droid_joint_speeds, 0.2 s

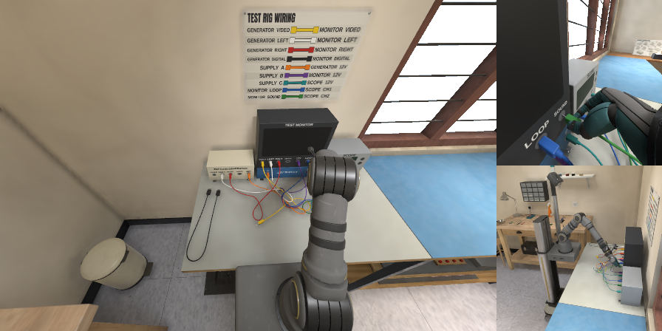R joints 6 35 -16 101 72 -14 7, 598 -233 135, 67 5 -74, 8 -100 0, 0, tips 14 31 104, 13 49 105, 6 38 53. Torso joints 563. Base. Head -3 45. Camera 20 154 718, 71 -4 -71, -5 -100 0

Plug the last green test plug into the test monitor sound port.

[-0.05, 0.04, -0.04, -0.08, 0.20, 0.02, -0.16, 1.00, 0.000, 0.000, 0.000, 0.000, 0.000, 0.000, 0.000, 0.000, 0.000, 0.000, 0.000, 0.000, 0.00, 0.00, 0.00]
